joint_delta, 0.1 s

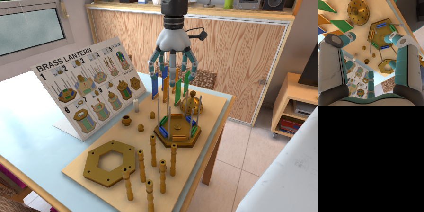R joints 8 23 110 0 47 -107, 550 -66 222, 0 0 -100, -17 99 0, 112, tips 0 -68 147, 59 -19 147, 37 50 147, -37 50 147, -59 -19 147. Torso joints 693. Camera 146 329 488, 63 -52 -58, -64 -77 -1

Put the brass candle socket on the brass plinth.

R480519480506502485481t500508500i489504500m493491500r507491500l511504500
